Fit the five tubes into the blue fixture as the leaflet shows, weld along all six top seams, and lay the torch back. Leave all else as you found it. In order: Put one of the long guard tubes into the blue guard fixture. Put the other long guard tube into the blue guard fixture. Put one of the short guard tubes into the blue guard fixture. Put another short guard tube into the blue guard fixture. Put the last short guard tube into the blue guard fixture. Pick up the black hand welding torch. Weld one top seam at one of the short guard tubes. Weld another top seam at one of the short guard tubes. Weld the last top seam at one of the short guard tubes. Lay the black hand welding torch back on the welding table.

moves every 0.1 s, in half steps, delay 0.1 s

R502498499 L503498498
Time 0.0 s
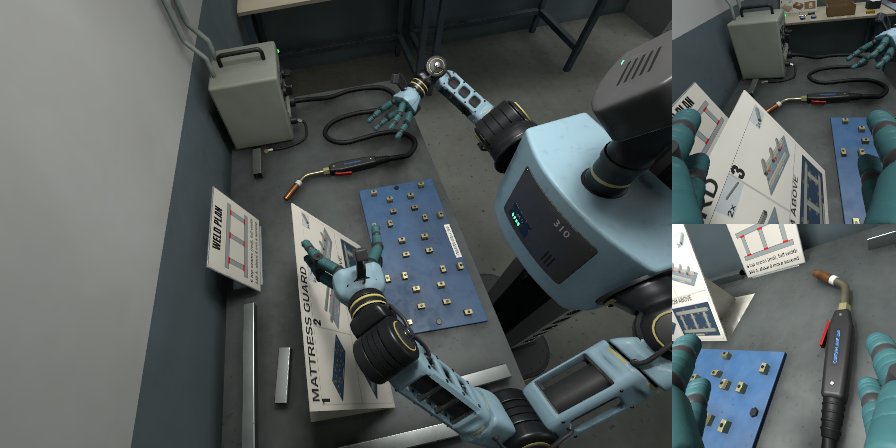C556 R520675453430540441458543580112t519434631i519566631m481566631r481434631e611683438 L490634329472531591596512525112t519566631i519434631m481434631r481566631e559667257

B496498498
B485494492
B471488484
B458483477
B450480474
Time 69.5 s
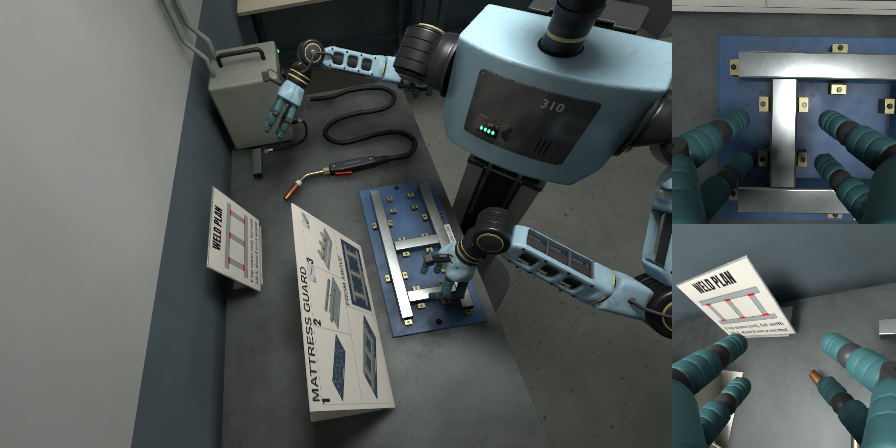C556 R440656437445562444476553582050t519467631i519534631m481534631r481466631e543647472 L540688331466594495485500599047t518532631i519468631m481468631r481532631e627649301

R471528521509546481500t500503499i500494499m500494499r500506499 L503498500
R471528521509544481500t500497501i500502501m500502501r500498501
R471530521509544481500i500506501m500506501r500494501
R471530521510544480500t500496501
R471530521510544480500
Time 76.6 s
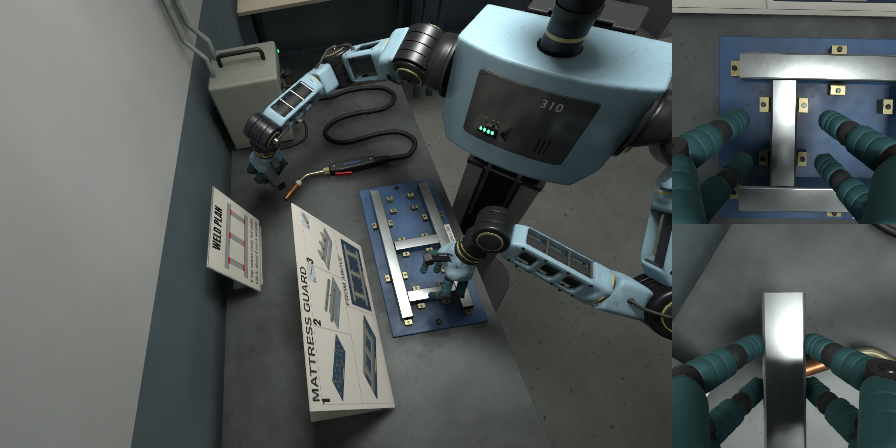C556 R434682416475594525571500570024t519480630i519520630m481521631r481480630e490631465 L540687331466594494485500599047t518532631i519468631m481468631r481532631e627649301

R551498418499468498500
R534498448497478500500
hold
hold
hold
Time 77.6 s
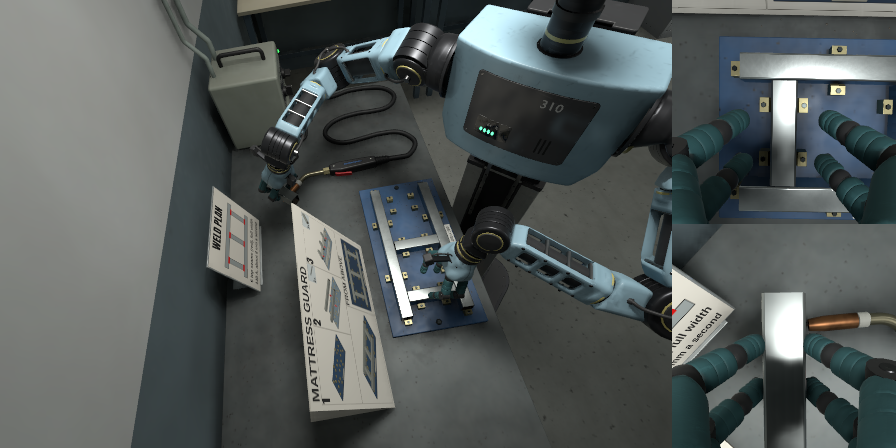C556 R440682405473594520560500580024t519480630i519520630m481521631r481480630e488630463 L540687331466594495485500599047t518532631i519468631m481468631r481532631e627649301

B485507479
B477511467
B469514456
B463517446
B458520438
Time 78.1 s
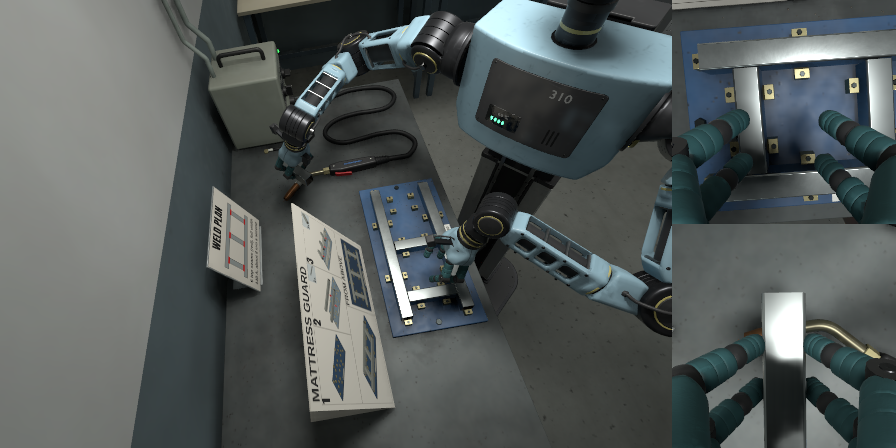C556 R455682432476594524570500571024t519480630i519520630m481521631r481480630e511630483 L545687346466594499498500600047t518532631i519468631m481468631r481532631e627649304

B453523431
B450525427
B448527423
B446528421
B446527421
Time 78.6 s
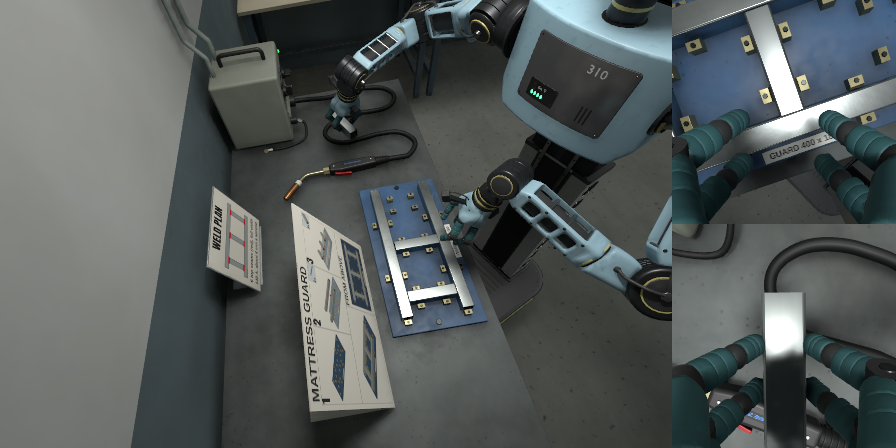C556 R492682475483594529586500552024t519480630i519520630m481521631r481480630e552630508 L558687370467594508523500597047t518532631i519468631m481468631r481532631e627649308

B448526424
B451525427
B454523432
B459520440
B464517449
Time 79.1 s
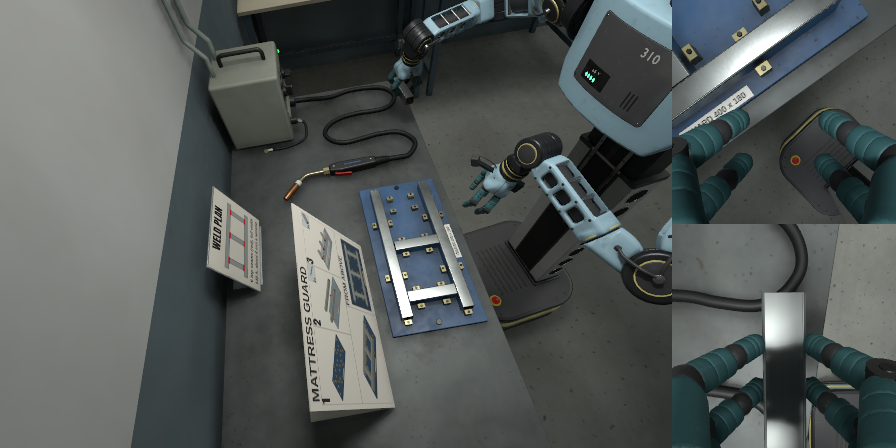C556 R549682513491594533597500525024t519480630i519520630m481521631r481480630e622630528 L581687393470594517550500587047t518532631i519468631m481468631r481532631e629649315

B471514458
B478510468
B486506479
B494503491
hold
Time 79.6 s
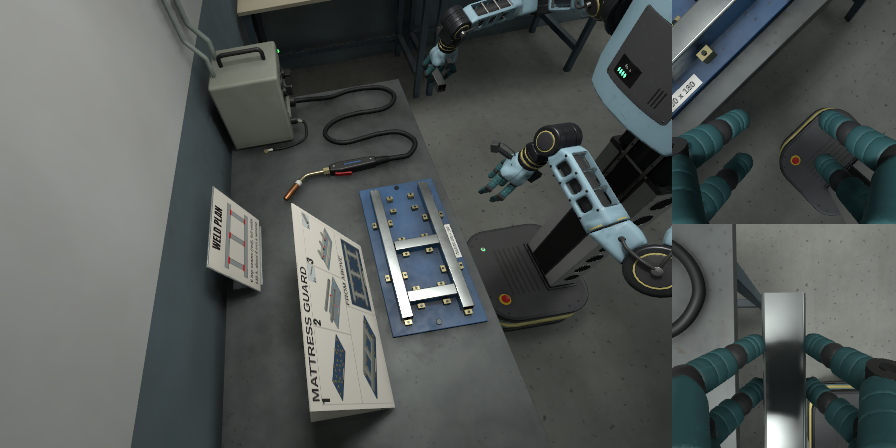C556 R571682522495594534599500514024t519480630i519520631m481521631r481480630e644630529 L590687399472594520559500581047t518532631i519468631m481468631r481532631e629649317

hold
hold
hold
Rt500512496i500479491
hold
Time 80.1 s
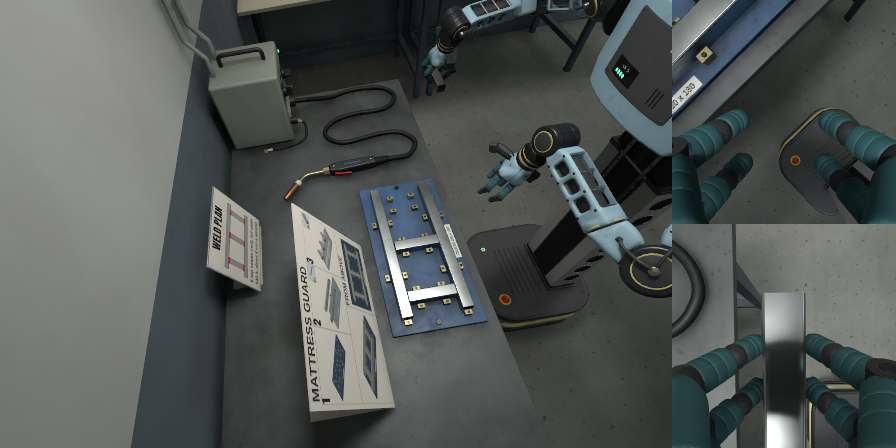C556 R570682522495594534599500514024t519480630i519520630m481521631r481480630e645630529 L590687399472594520559500581047t518532631i519468631m481468631r481532631e630649317

hold
R500498497
hold
hold
R492498466501486502500
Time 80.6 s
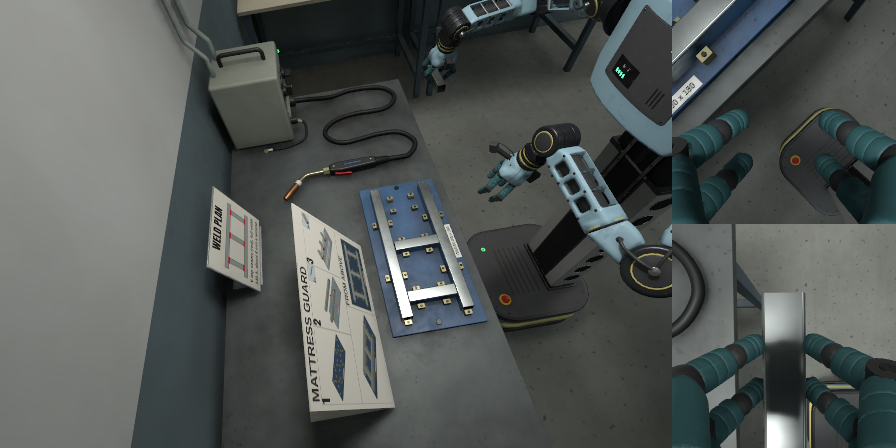C556 R570682522495594534599500514024t519480630i519520630m481520631r481480630e645630529 L589687399472594520559500581047t518532631i519468631m481468631r481532631e630649317

R482500431501472502500
R470500398501460502500e451500494
R464502383501454502500e444520481
R459502374500452503500
R460502371500450503500e436540463
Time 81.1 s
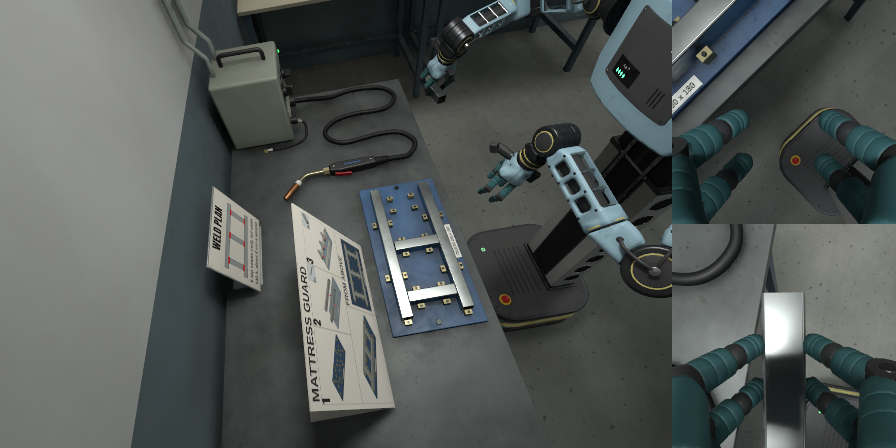C556 R565683505487593533593500537024t519480630i519520630m481520631r481480630e638630528 L590687399472594520559500581047t518532631i519468631m481468631r481532631e630649317

R460502368500450503500e432540455
R459502366501450504500e430532452
R458502365499450506500e427526447
R456502366498450504500e427522444
R458502365500452503500e426516440
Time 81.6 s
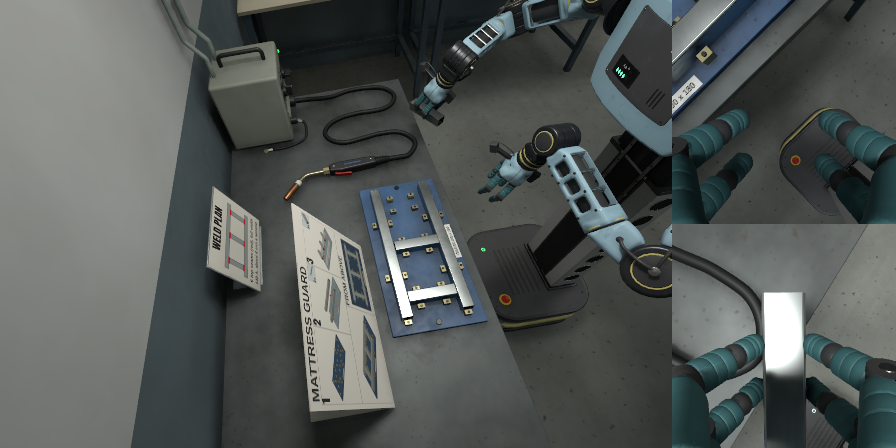C556 R554684475473593526572501570024t519480630i519520630m481520631r481480630e620639516 L590687399472594520559500581047t518532631i519468631m481468631r481532631e629649317

R459502366500452503500e427512434
R459502366501450504500
R459502366501450504500
R459502366500450503500e437502424
R459504366500450503500e439494423
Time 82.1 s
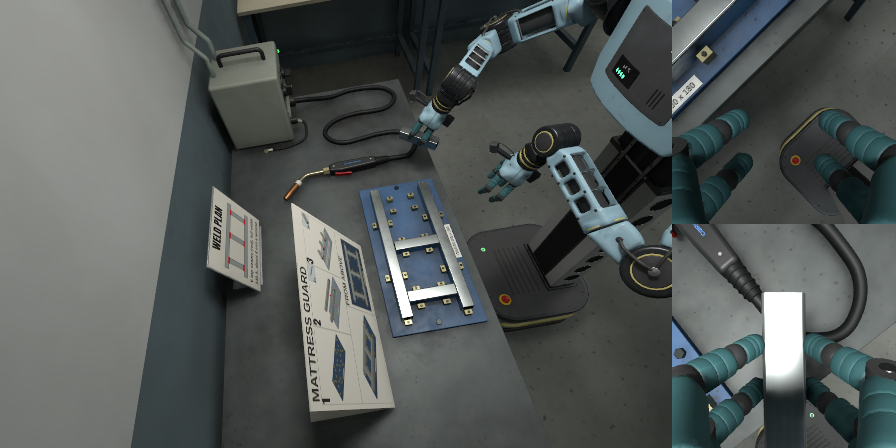C556 R545686449465592517546501589024t519480630i519520630m481520631r481480630e608642504 L590687399472594520559500581047t518532631i519468631m481468631r481532631e630649317

R457506368500450503500
R459508369498450504500
R458510372498450504500
R461514375499452506500
R464518387501454504500
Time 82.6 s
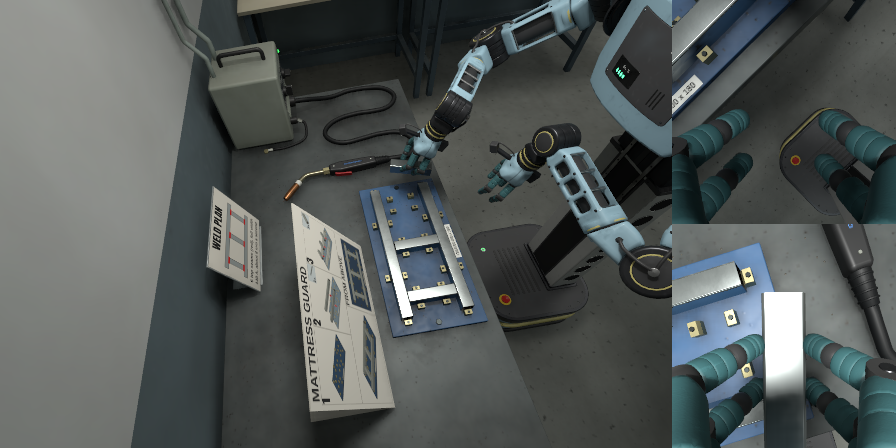C556 R535688422460592504511501599024t519480630i519520630m481520631r481480630e597641487 L590687399472594520559500581047t518532631i519468631m481468631r481532631e630649317

R471522402500458503500
R482528434500468503500
R490530463498480504500
R498524484
hold
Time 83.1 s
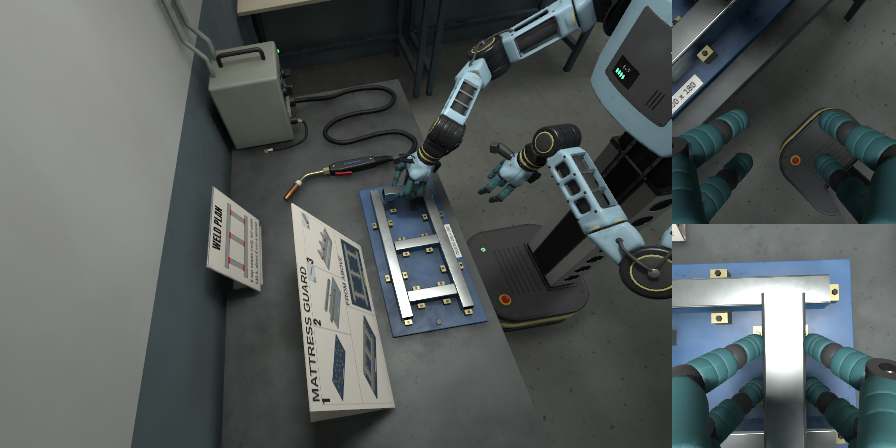C556 R529695405459591495487500599024t519480630i519520630m481520631r481480630e593640473 L590687399472594520559500581047t518532631i519468631m481468631r481532631e630649317

R503502498498498501500
hold
R503498500
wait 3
R502498503
hold
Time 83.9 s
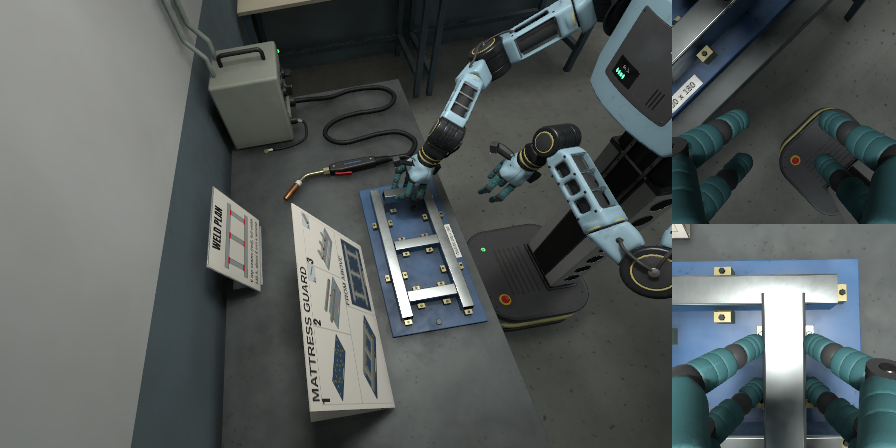C556 R529695405458591494486500599024t519480630i519520630m481520631r481480630e593641473 L590687399472594520559500581047t518532631i519468631m481468631r481532631e630649317

hold
hold
R500502500
R500508500502500499500
R500512500
R503512500
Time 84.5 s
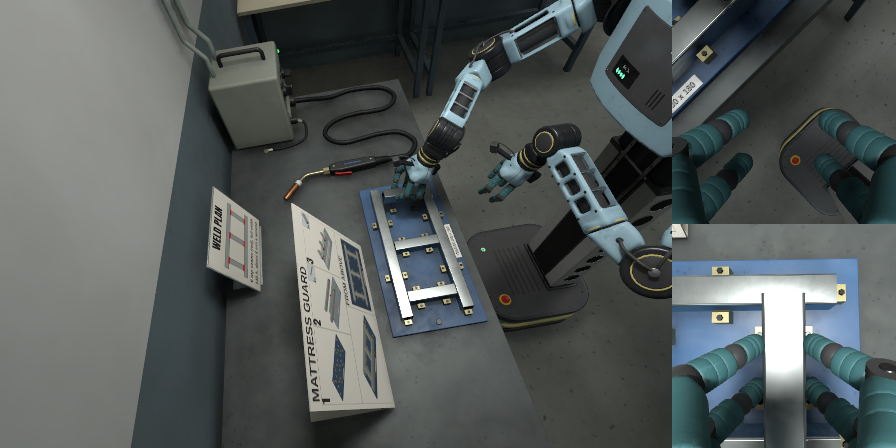C556 R529697405459591494486500599024t519480630i519520630m481520631r481480630e593641472 L590687399472594520559500581047t518532631i519468631m481468631r481532631e630649317

R506508501
R508504501
R508502501
R506504501
R503508500500500497500
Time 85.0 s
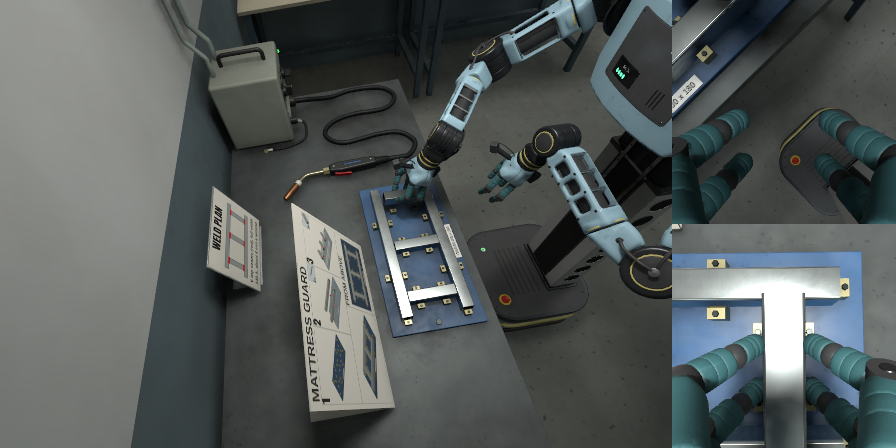C556 R530698405459591495486500599024t519480630i519520630m481520631r481480630e594641473 L590687399472594520559500581047t518532631i519468631m481468631r481532631e630649317

R503514500501500494500m500478490
R501518502501500492500
R502522499500500490500
R500524500500500490500
R500522500501500492500
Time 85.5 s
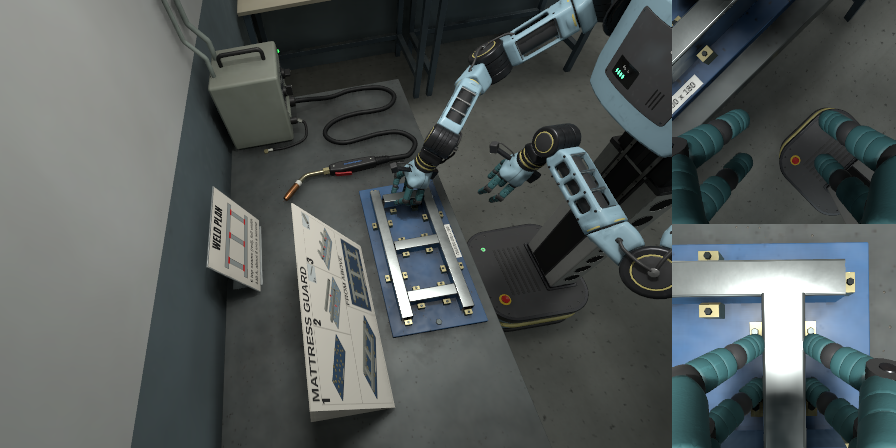C556 R529702405464593495486500599024t519480630i519520630m481520630r481480630e593642470 L590687399472594520559500581047t518532631i519468631m481468631r481532631e630649317

R501518502
R503514500
R503508500
hold
hold
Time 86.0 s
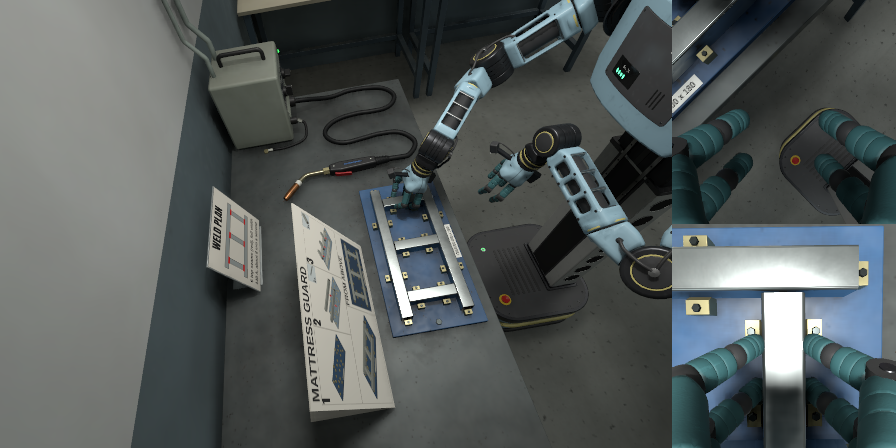C556 R529706405466594495486500599024t519480630i519520630m481520630r481480630e594642468 L590687399472594520559500581047t518532631i519468631m481468631r481532631e630649317

Rt500509498i500484494m500483494r500515495
Rt500503499i500494498m500494498r500505498
Rt500499500i500501500m500501500r500499500
Rt500497500i500503500m500503500r500497500
Rt500495500i500505500m500505500r500495500
Rt500484500i500516500m500516500r500484500
Rt500486500i500514500m500514500r500486500
Rt500491500
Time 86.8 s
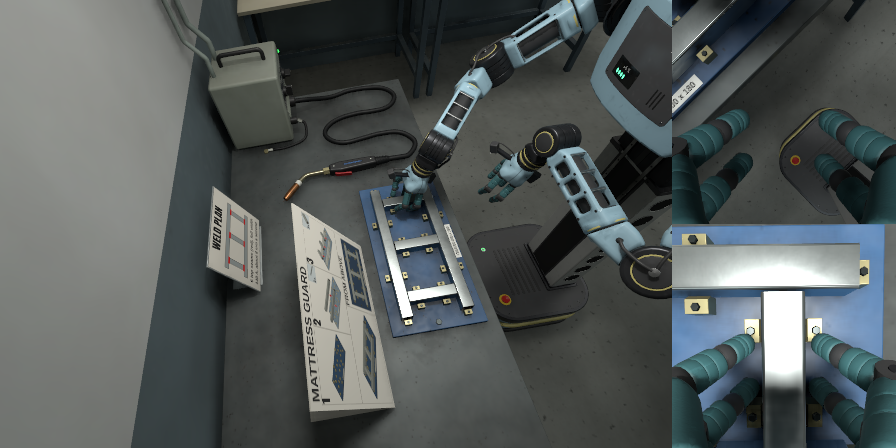C556 R529706405466594496486500599046t519468631i519530631m481530631r481470631e594642468 L590687399472594520559500581047t518532631i519468631m481468631r481532631e630649317

Ri500504500m500504500r500496500
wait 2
R501496502
R501494502
R503480500
R503462500
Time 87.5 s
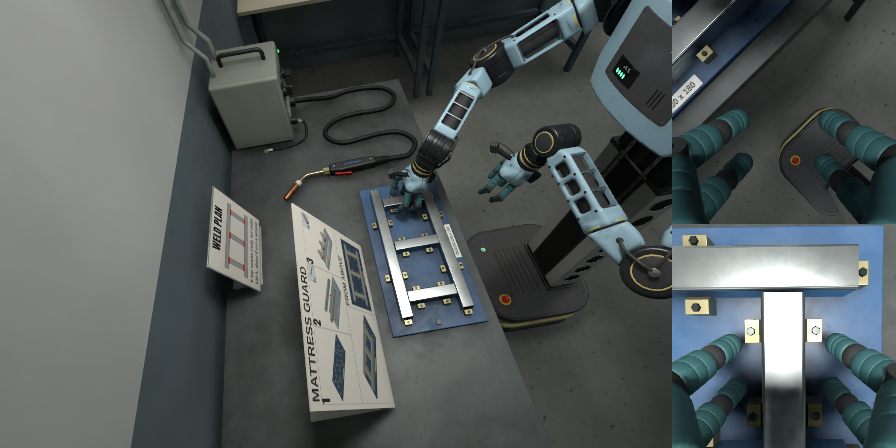C556 R529706405466594495486500599057t519463631i519537631m481537631r481463631e594642468 L590687399472594520559500581047t518532631i519468631m481468631r481532631e630649317

R502434499
R500410500e488480511
R502392499
R501382502
R503378500
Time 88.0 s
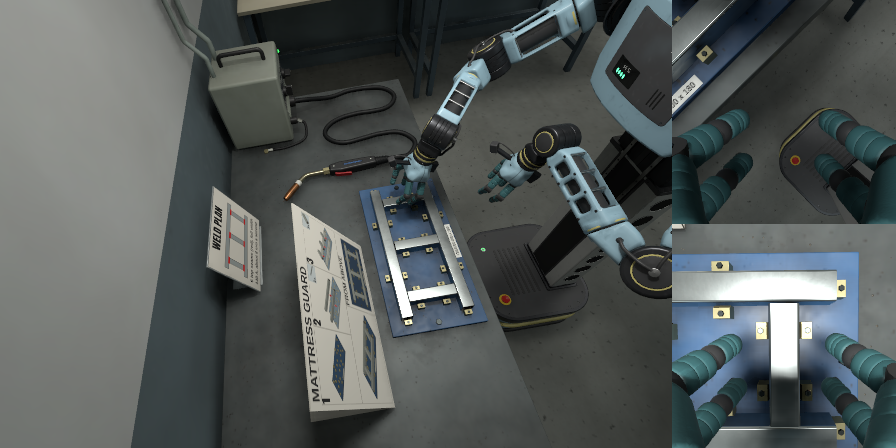C556 R529692405466594495486500599057t519463631i519537631m481537631r481463631e592639471 L590687399472594520559500581047t518532631i519468631m481468631r481532631e630649317

R503380500
R502392499
R501412502
R501444502
hold
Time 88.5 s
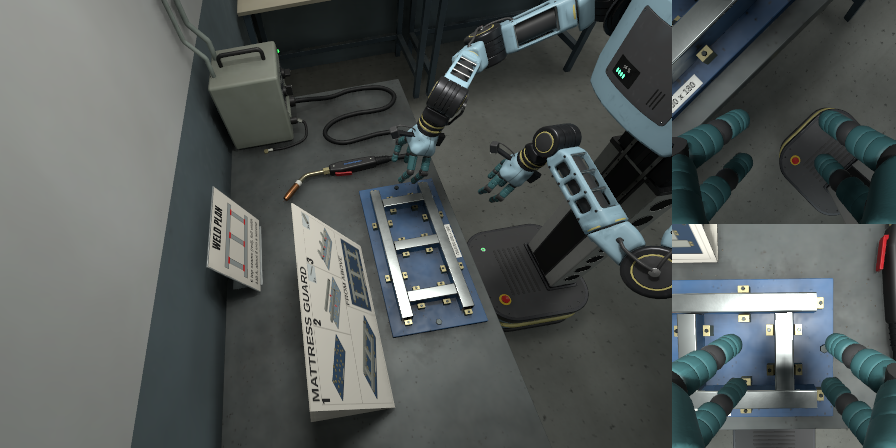C556 R529668405466594495486500599057t519463631i519537631m481537631r481463631e587630472 L590687399472594520559500581047t518532631i519468631m481468631r481532631e630649317

hold
hold
hold
R503500500500502500500
R503502500497508500500
R501510502493518498500e499500498
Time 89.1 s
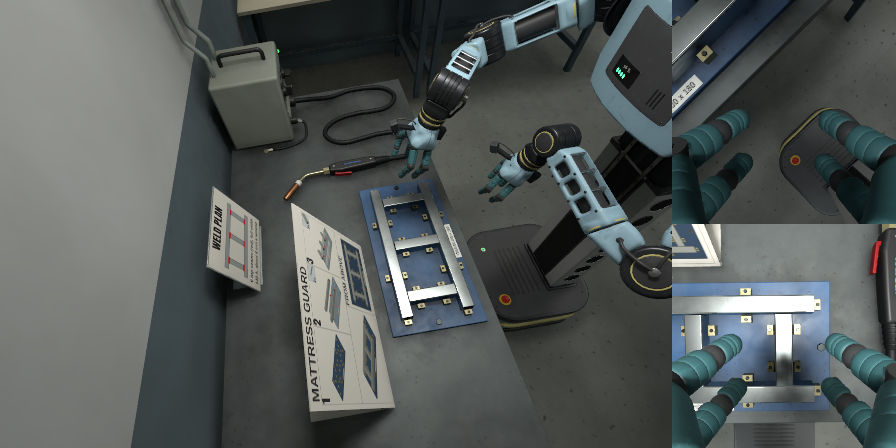C556 R529665405466594496487500599057t519463631i519537631m481537631r481463631e587629472 L590687399472594520559500581047t518532631i519468631m481468631r481532631e630649317

R498520504488532494500e497494502
R495530506484546492500e495486506
R494540512477562489500e494486509
R491548519473578487500e494482512
R487554527471594487500e493480515
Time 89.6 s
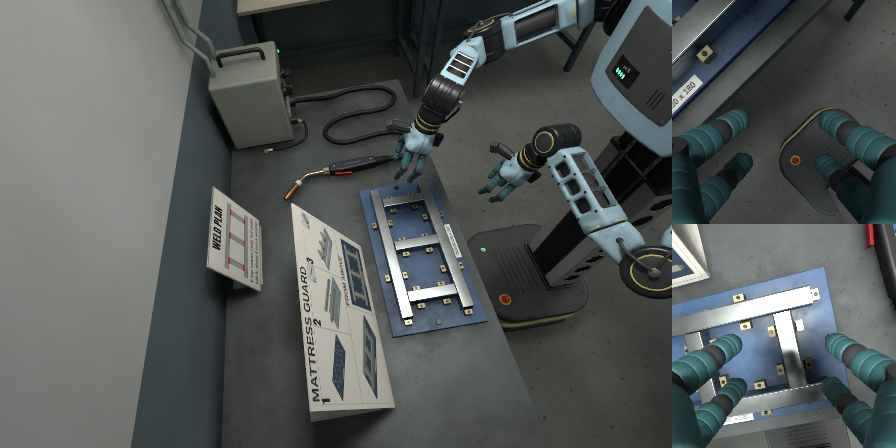C556 R528671406470595495518511598057t519463631i519537631m481537631r481463631e586627474 L590687399472594520559500581047t518532631i519468631m481468631r481532631e630649317

R484556536468608484500e491476514
R477558547467622485500e491472519
R473556557465632483500e493470520
R466552569465640486500e494470522
R461546578463646487500e495470524
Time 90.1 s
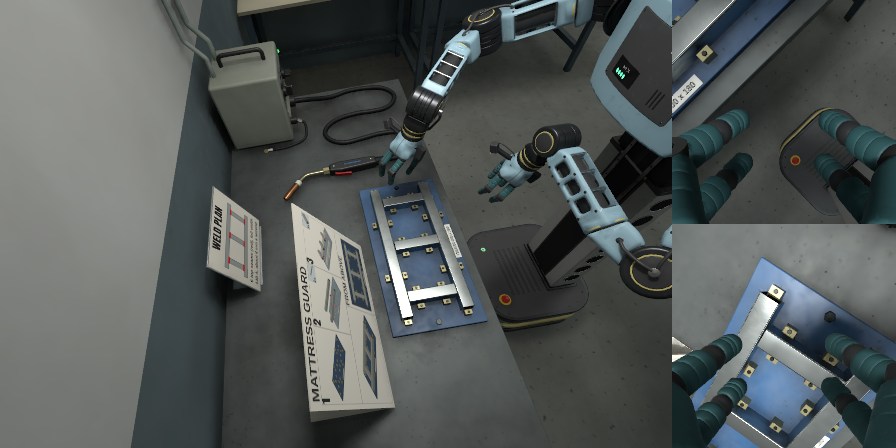C556 R523684415477597495586523545057t519463631i519537631m481537631r481463631e584621478 L590687399472594520559500581047t518532631i519468631m481468631r481532631e630649317

R455540585464648492500e497472522
R453532589465646493500e499474523
R453524591466638495500e497474520
R455516590469630498500e499476518
R455508585470616500500e500478517
